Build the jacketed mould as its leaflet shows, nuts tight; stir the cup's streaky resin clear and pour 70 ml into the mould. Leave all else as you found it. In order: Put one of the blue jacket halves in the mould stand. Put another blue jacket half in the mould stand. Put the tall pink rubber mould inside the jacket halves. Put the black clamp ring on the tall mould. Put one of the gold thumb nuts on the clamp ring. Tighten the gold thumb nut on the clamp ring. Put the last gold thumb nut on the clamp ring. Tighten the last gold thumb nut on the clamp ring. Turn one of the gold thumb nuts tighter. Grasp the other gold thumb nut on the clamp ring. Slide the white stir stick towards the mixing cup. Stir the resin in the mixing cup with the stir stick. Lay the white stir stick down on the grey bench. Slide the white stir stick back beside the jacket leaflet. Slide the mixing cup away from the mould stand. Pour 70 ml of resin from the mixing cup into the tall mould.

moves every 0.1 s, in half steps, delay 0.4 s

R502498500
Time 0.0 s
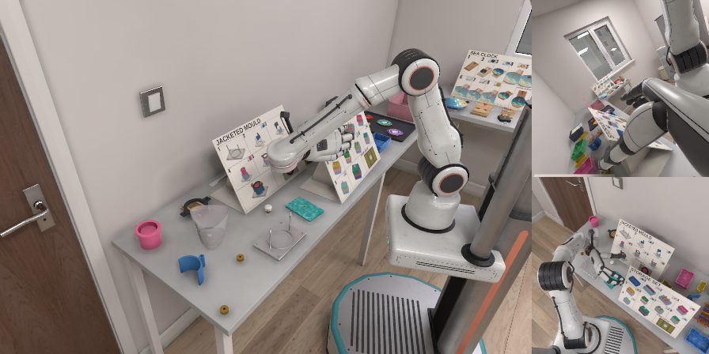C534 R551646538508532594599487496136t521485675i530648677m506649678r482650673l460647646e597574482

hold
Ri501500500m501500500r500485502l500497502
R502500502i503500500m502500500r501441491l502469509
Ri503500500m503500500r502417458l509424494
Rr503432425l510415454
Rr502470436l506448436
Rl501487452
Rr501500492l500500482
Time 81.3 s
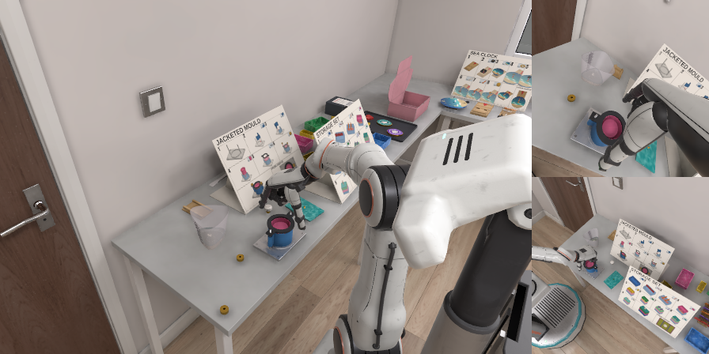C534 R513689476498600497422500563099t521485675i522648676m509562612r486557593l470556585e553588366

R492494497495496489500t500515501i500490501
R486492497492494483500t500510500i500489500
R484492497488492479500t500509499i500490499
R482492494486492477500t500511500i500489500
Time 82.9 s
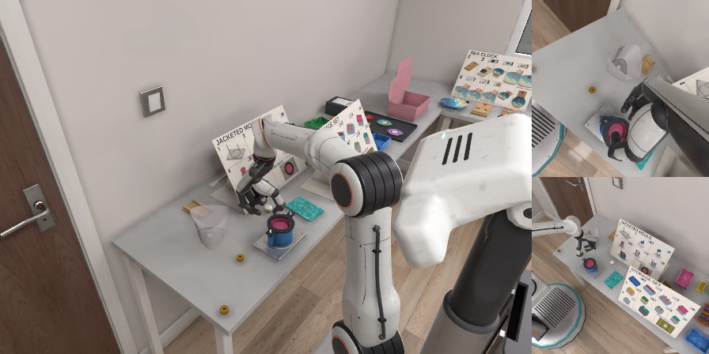C534 R501685470546588487423547542030t522529661i524597656m509562605r486557593l470556585e544591378

R468498473512478505500t500503500
R472498475511478511500t500503499i500498499m500500499l500500499
R476498476513480515500t500502500i500500499m500500501
R482498480510482517500t500501500m500500501
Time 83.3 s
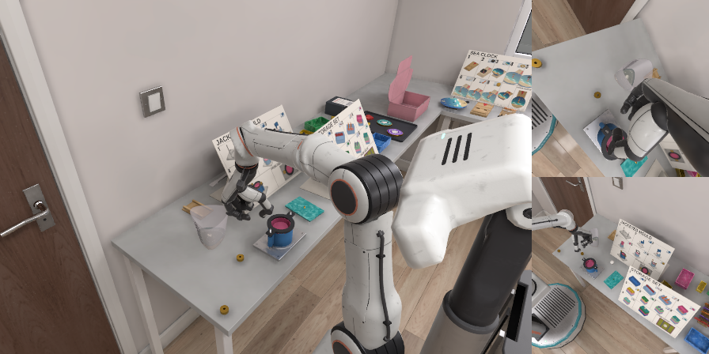C534 R493684465552585503419548533023t524535655i524596657m509562605r486557593l470556585e544590374

R486498483508482521500i500501500l501500500
R489498487506482523500
R495498489506484523500
R497500492504486524500
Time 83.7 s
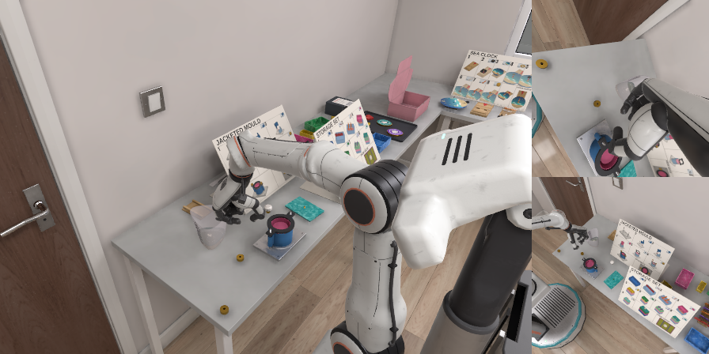C534 R486684461544588519411540523020t524537654i524595656m509561605r486557593l469556584e547588366

R497502492504488526500
R497508494504488524500
R499518494504486522500
R499530494502486522500
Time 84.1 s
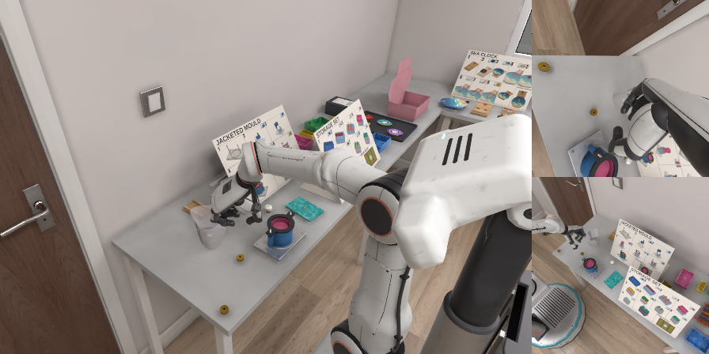C534 R483685458527592529404525512020t524538655i524596656m509562606r486557594l470556584e553587359

R498542496502490518500
R500550498501496512500
R500554498499498506500
R500554500
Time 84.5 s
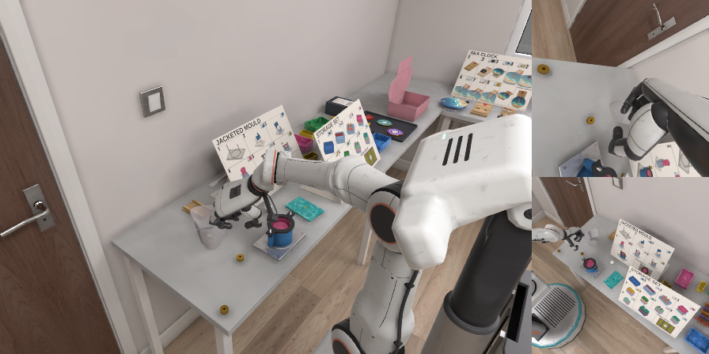C534 R481687457508594534400507503020t524538655i524596656m509562606r486557594l470556584e555587355

R500560498
R502564500
R502560498
R500548500
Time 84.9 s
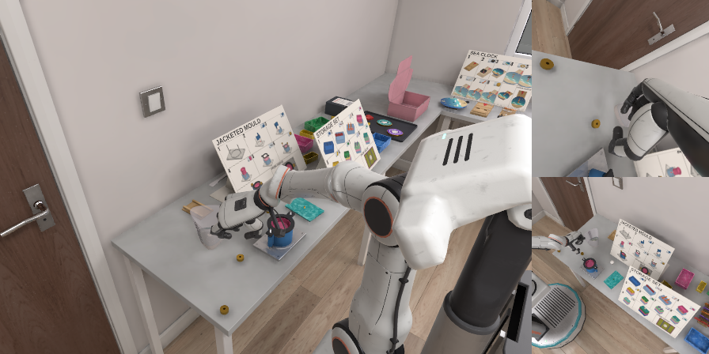C534 R480698456500594534400500499020t524538655i524596656m509562606r486557594l470556584e554587358

R500530498502500500500
R500512498
hold
hold
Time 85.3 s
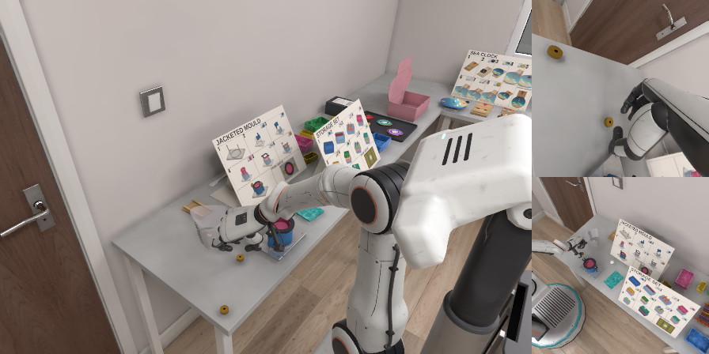C534 R480712457500594534400500499020t524538655i524596656m509562606r486557594l470556584e550588365

R502498500500498500500
R502500498500494500500
R502504498500490502500
R504506496500488502500
R504508498500490500500
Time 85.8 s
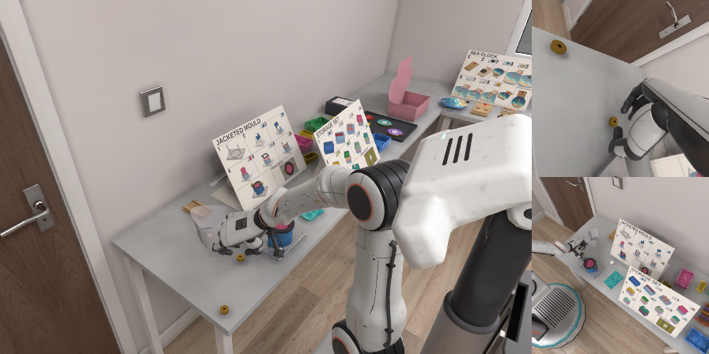C534 R480714456500594534400500499020t524538655i524596656m509562606r486557594l470556584e549588367

R502510498500494500500
R500512500500496500500
R500510498
R500508498
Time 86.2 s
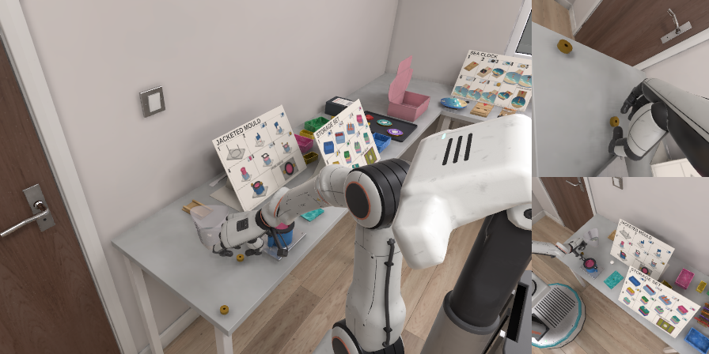C534 R480715456497594534400500492020t524538655i524596656m509562606r486557594l470556584e549588369

R502510498
R502510500
R500510500
R500508500
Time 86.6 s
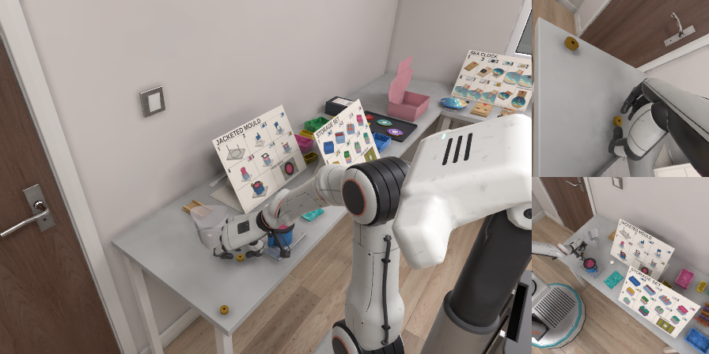C534 R480718456496594534401500489020t524538655i524596656m509562606r486557594l470556584e548589371

R502498500i500500501
hold
hold
R500500498
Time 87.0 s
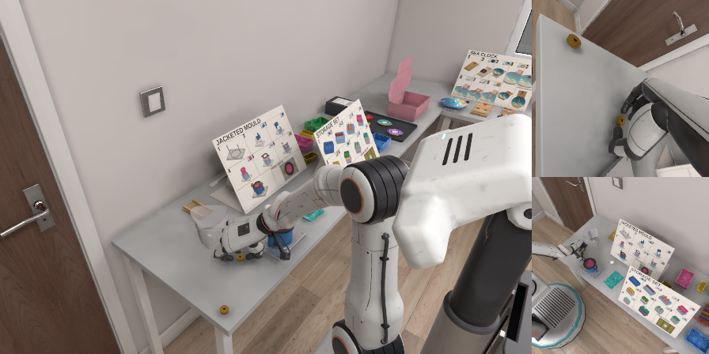C534 R480720456496594534401500489019t524538654i524595656m509562606r486557594l470556584e547589372

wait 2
Rt501503500i500497500
Rt501505500i501495500
Ri500495500
Ri500495500
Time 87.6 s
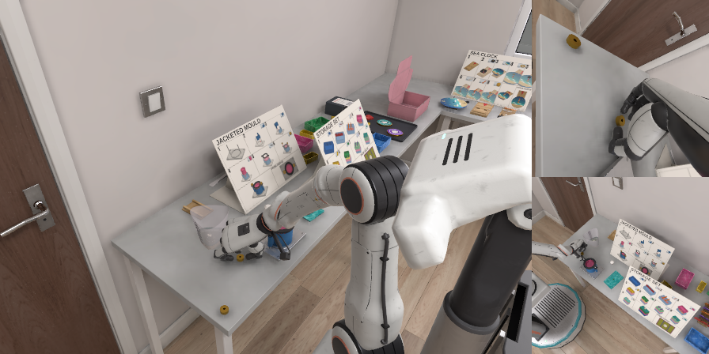C534 R480719456496594534401500489020t524538654i524595656m509562606r486557594l470556584e547589372

Rt500502500i500496500
Ri501495500
Rt500503500i501495500
Rt500503500
Rt500500499i499500500
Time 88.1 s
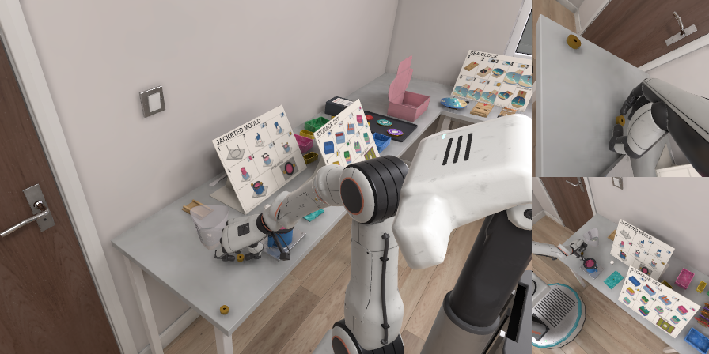C534 R480719456496594534401500489013t525542654i525591656m509561606r486557594l470556584e547589372

Rt500502499i500498499m500500497r500500498l500500498
Rt500504498i500496498m500499495r500500496l500500496
Rt500503499i500497499r500500496l501500496
Rm500500495r500500496l501501496
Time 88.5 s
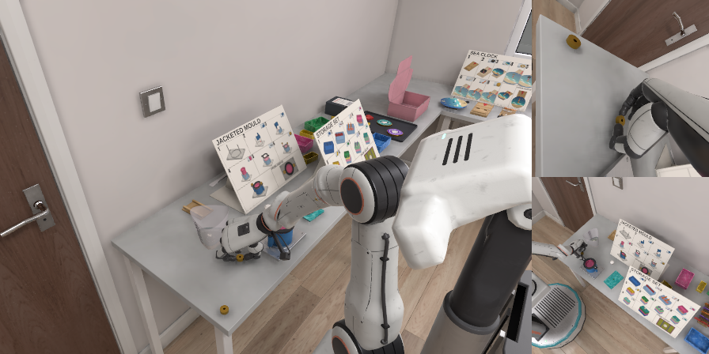C534 R480719456496594534401500489009t525544655i525587656m509561606r486557594l470556584e547589372

R500502500m500500495r500500496l501501497
Rr500501496l500501497
R500500500m500501497
Rt500504499i500497500m500501497r499501498l500501498
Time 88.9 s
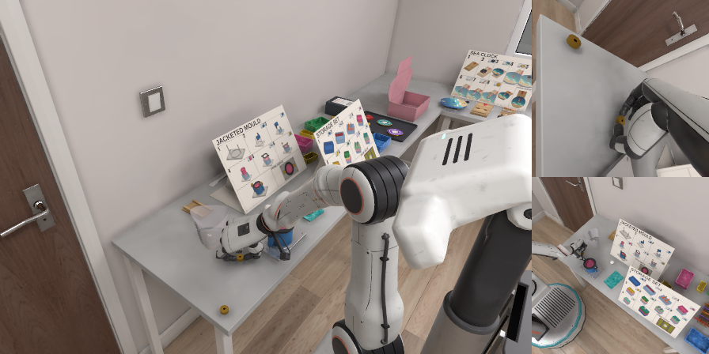C534 R480720456496594534401500489008t524544654i525586656m509561601r486557590l470556581e547589372

Rm500501497r499501497l500501498
Rt501505499i501496499m500501497l500501497
Rt501505498m500501497r500501497l500501497
Rt501506498i501495498m500501497r500502497
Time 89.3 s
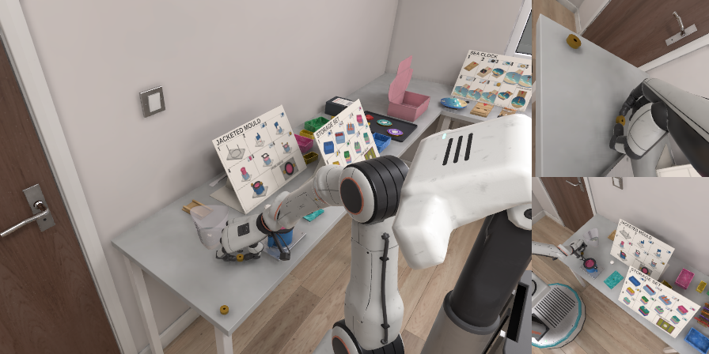C534 R480720456496594534401500489008t524544654i525586656m509561596r486558585l470557577e547589372

R500498500m500501497
R502490500i501494498r500502498
R502476500i501495499l500500499
R504456502500502500500t500503499i500497499
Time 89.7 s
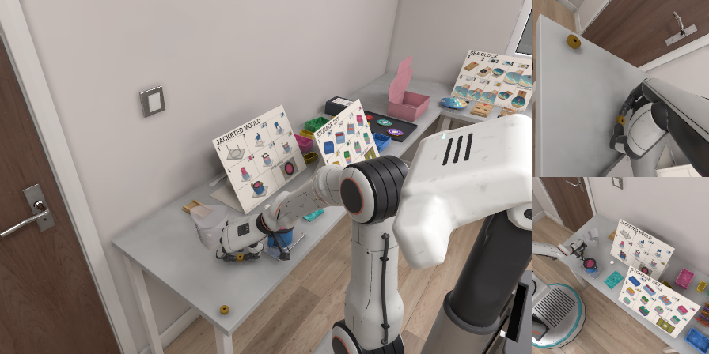C534 R480719456496594534401500489008t525545654i526586656m509563592r486558582l469559574e547589372

R508436505500504500500i500498499m500500503r500500502l501499501
R515410511498508500500m500499504r500499503l501499503
R524390520498514500500i501496498
R533382529500518498500t501504499i501495498m500499500r499500500l501500500
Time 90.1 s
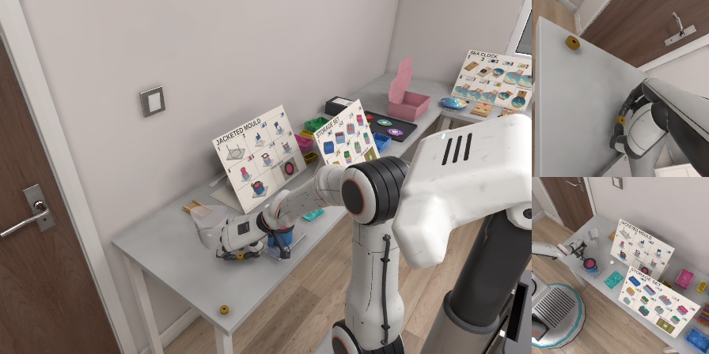C534 R481717456496594534401500489008t525545654i526585656m509564589r486561580l469559573e548589371

R541392534500522498500m500501498r499501498l501501499
R556410547498530498500t501505498i501495497m500501497l500501498
R573430561498540500500t501506498i501494498r500501498
R586462572498546500500
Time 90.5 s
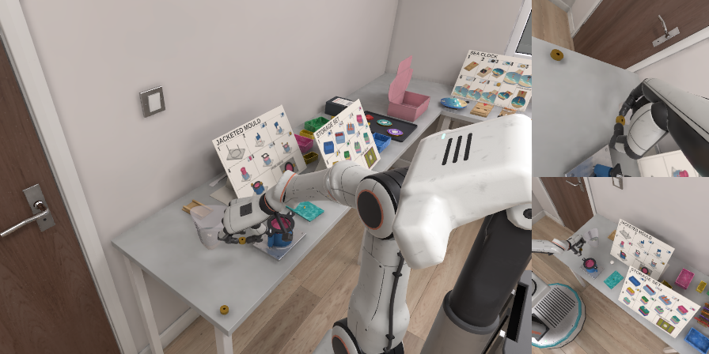C534 R484699459497594535400499495008t524545654i525586657m509563593r486560582l469558575e553587360

R591490577500550498500m500500499
R591514577500550496500t500506498
R586530572502548496500
R573550559502540496500
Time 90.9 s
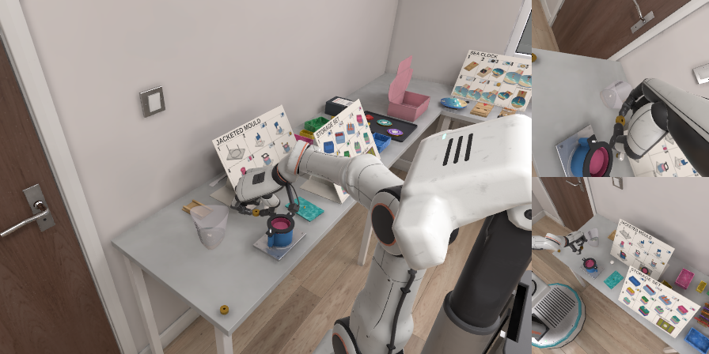C534 R496680468505594534401499517008t525545654i526585656m509564590r485561580l469559573e556588352

R552562541504528498500
R526554520504514498500
R509534507
R502514498
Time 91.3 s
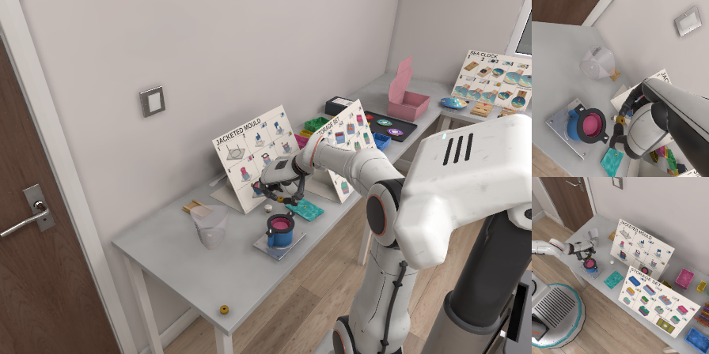C534 R516681484516595528414500551008t525545655i526585657m509564589r486561580l469559573e554587357

hold
Rt501503499i500497498
R500500500m500500502r500499501l501500501
Rm500499504r500499503l501499502
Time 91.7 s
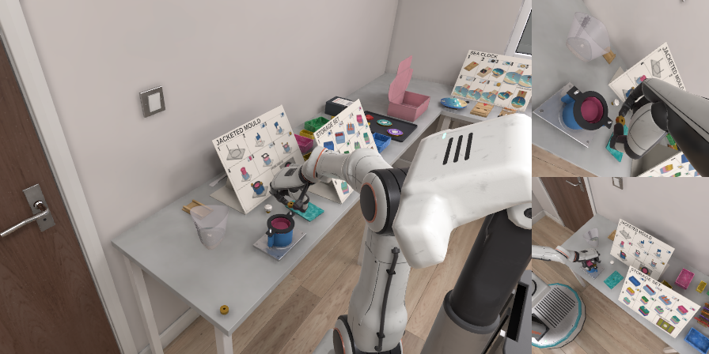C534 R523692490520594526421500561008t524545655i526585657m509564589r486561580l469559573e553588363

Rm500499504r500499503l501499503
R500500500m500499503
hold
R500500500
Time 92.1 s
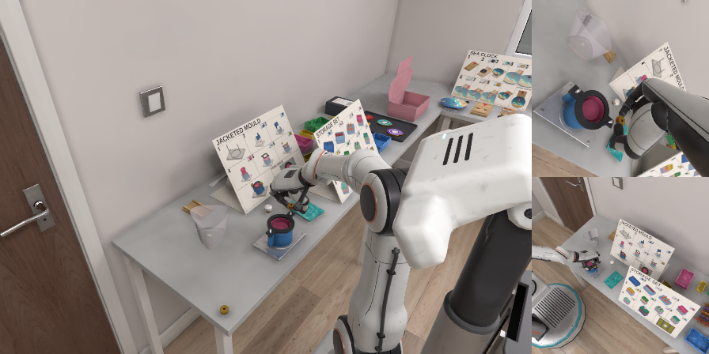C534 R523692490521594527421500561008t525545655i525585657m509564590r486561580l469559573e553588363

hold
hold
R500502498t500503499m500500501r500499501l501500501
R500506498
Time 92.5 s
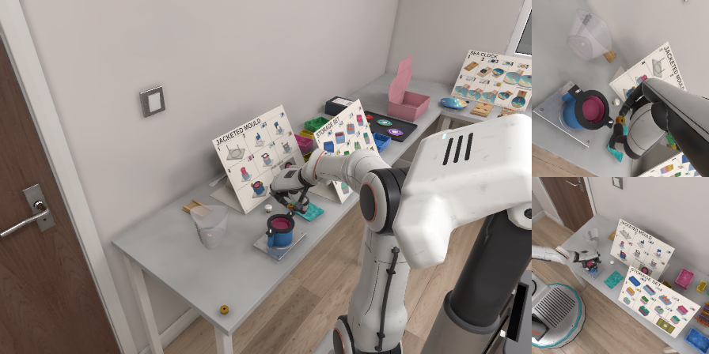C534 R523693490521594527421500561008t525545655i525585657m509562594r486560583l469558576e553588363

R498510498
R498510498502500500500
R500510498
R500508498
R500510498
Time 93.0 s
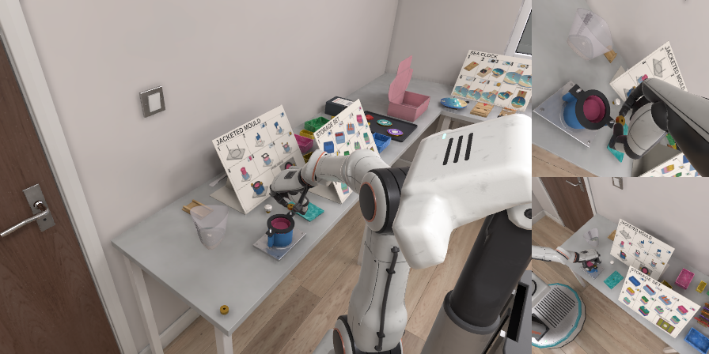C534 R523694490521594527421500561008t525545655i525585656m509562595r486559584l469558576e553588363

R500510498
R500510498
R500508500
R500506500
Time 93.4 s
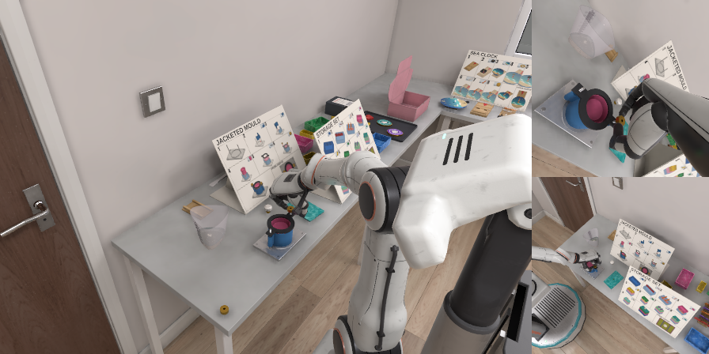C534 R523696489521594528421499561008t525545655i525585656m509562595r486559584l469558577e553588364

hold
R500498500t500504499m500501499r500501499l500500499
Rm500501498r500501498l500500498
R500500500i500497499m500501497r500501497
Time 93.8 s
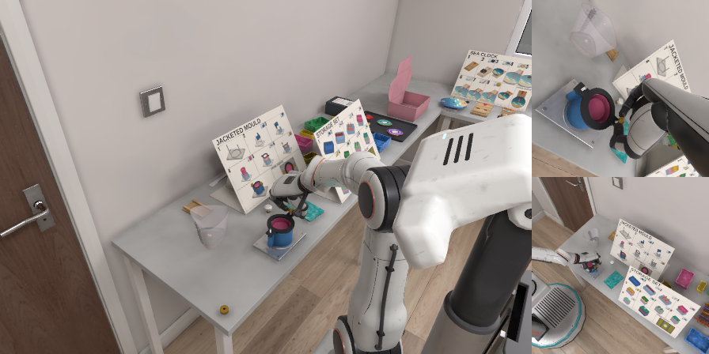C534 R522698489521594528421499561006t525546654i526584655m509562595r486559584l469558577e553588365

Rl501501498
hold
hold
R500494500t501504499m500500499r499501499
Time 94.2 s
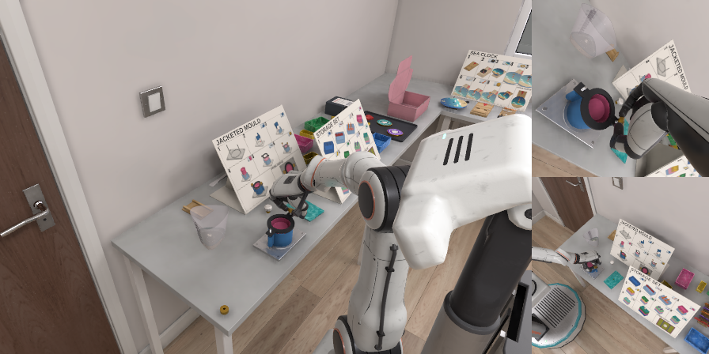C534 R522698489521594528421499561006t525546654i525584656m509563593r486560583l469558575e553588365

R500490500t501505499i501496499m500500498l500500499
R500490500t501504499i501497499r500501498
Rt500502499i500498499m500500499r500500499
Rm500500502r500499502l501499502
Rm500499504r500499503
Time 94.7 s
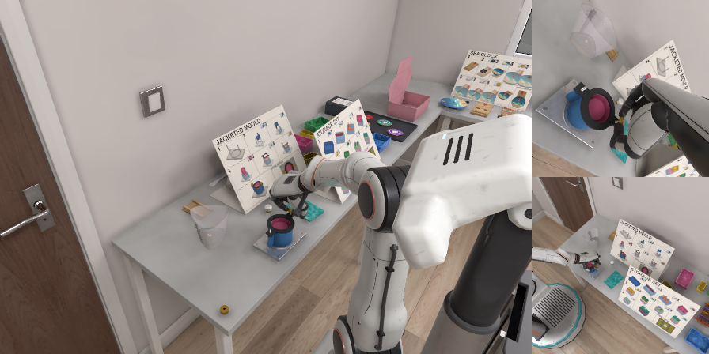C534 R522697489521594528421499561007t525546654i525584656m509563591r486560581l469559574e553588365

Rr500499503l501499503
R500492500
R498482496
R488470483500492500500
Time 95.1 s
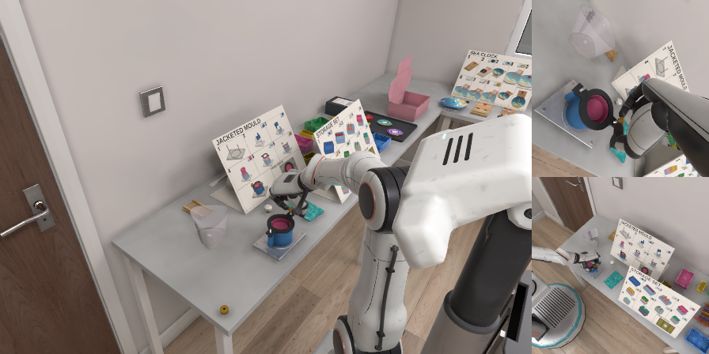C534 R522696489521594528421499561007t525546655i525584656m509563590r486560581l469558573e553588364

R475466466502482500500
R457474442502472500500m500500501
R443486422502462500500t501503499
R437492418502458500500t501504499i501497499m500501499r500501498l500501499
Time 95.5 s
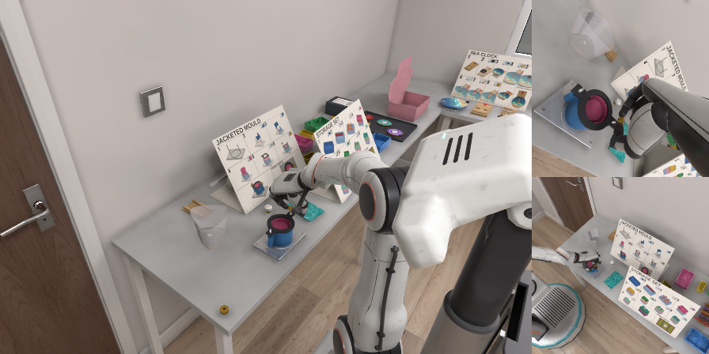C534 R522695489521594528421499561006t525546655i525584656m509562594r486559584l469557576e553588363

R436492414500456502500i501496498m500501497r500501497l500501498
R435496416500458502500t500505498i501495498m500501496l500501497
R435502418500458502500r499501497
R435518422500458502500m500500498
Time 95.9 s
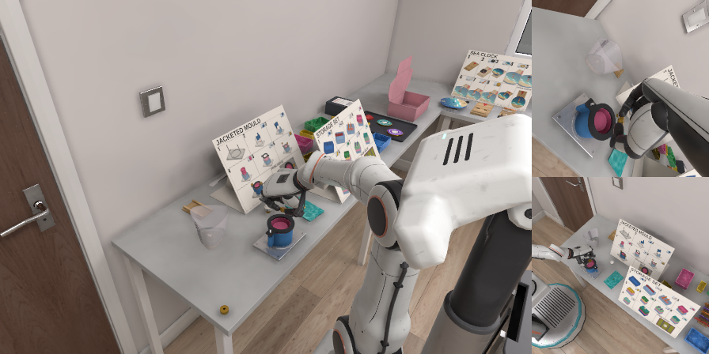C534 R513689478515593534410498544006t525546655i525584656m509562594r486559584l469557576e555588353

R436536428500462504500t501506498i501494498
R440552434500466504500l501501499
R441562438500468504500
R452566453500474504500
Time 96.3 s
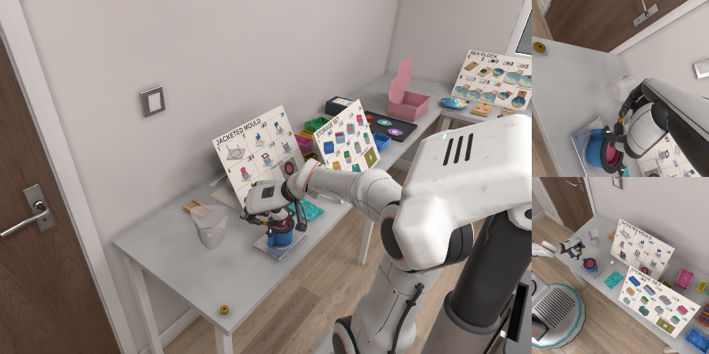C534 R499688461504592539401498514006t525546655i526584656m509564590r486560581l469559573e558588345

R465570465500480504500
R482570478500488504500
R493562491
R500548498
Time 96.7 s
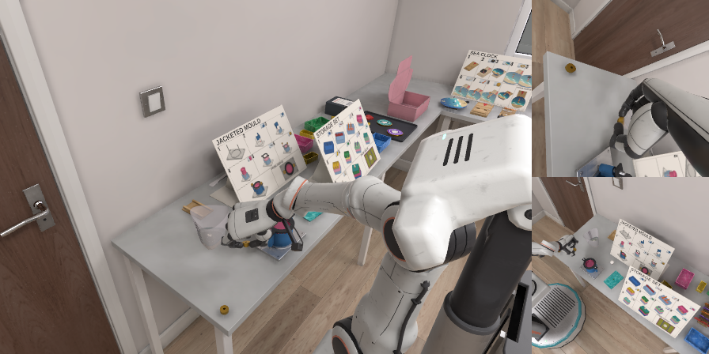C534 R485698446493591540401497488006t525546655i526584657m509563589r485561580l469560572e559588347

R502530500
R502512500
R502504498t500505498i500496498
Rt500503499i500497499m500500501r500500501l500499501
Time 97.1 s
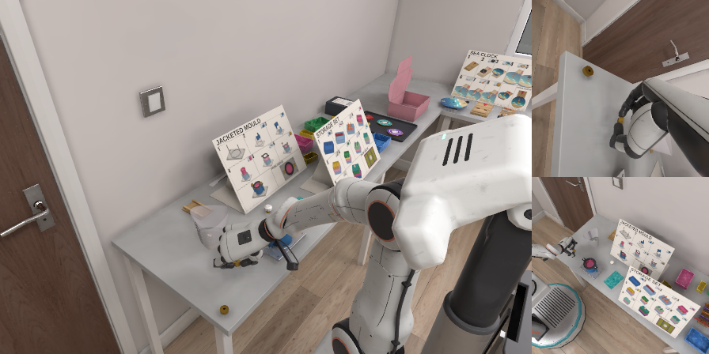C534 R479712441488591539402496479006t525546655i526584657m509563589r485561579l469560572e554587357

Rm500500503r500499503l501499503
Rm500499504l501499503
R500500500r500499503l501499503
R500504500
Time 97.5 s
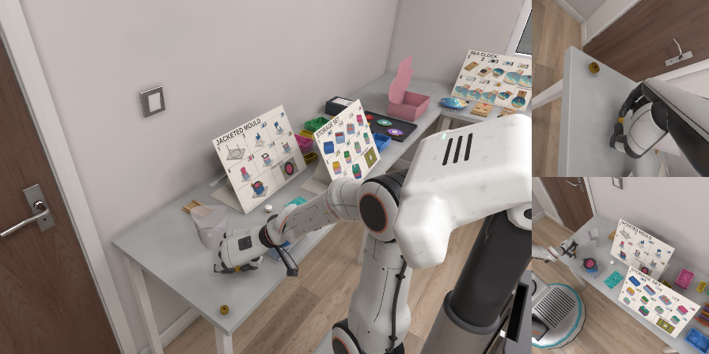C534 R479717441487591539402495479006t525546655i525584657m509563589r485561579l469560572e553588360

R500506500
R500508500
R500510500m500500501
R502510498
